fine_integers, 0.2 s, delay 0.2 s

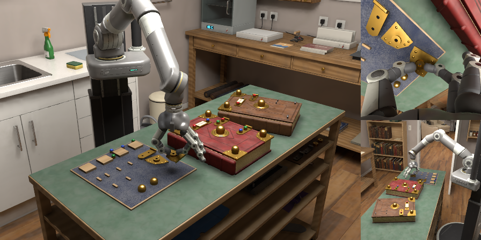R 696 132 937, 0 0 -100, 38 93 0, 17, tips 0 -23 159, 30 106 171, 0 17 161, -30 106 171. Base. Camera 1832 -203 1616, -87 27 -42, 30 95 0
69606,13227,93716,-6002,-30832,-23,1657,0,-2309,15886,3034,10594,17062,0,1678,16054,-3034,10600,17060,0,0,0

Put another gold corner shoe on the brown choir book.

69622,13179,101461,-6004,-30800,2,170,0,-1260,15287,3034,10031,17347,0,25,15150,-3034,9961,17374,1,0,-2
